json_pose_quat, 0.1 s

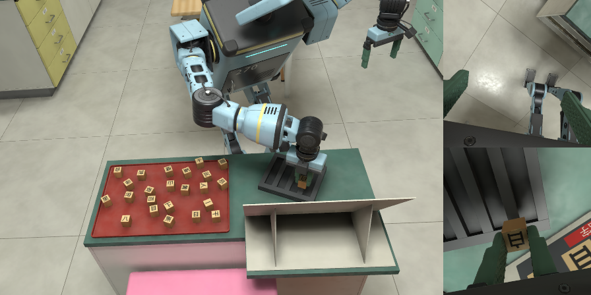R 623 -103 86, -1 -1 -100, 77 64 -2, 25. L 413 312 281, 0 0 -100, 0 -100 0, 110. Base. Camera 1286 -592 1056, -67 23 -71, 40 91 -8
{"right": {"position": [0.623, -0.103, 0.086], "rotation": [0.003, -0.425, -0.905, 0.007], "gripper": 0.025}, "left": {"position": [0.413, 0.312, 0.281], "rotation": [0.000, -1.000, -0.001, 0.000], "gripper": 0.110}, "base": [0.000, 0.000, 0.000]}

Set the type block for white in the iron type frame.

{"right": {"position": [0.629, -0.092, 0.074], "rotation": [-0.001, -0.415, -0.910, 0.005], "gripper": 0.000}, "left": {"position": [0.413, 0.312, 0.282]}}
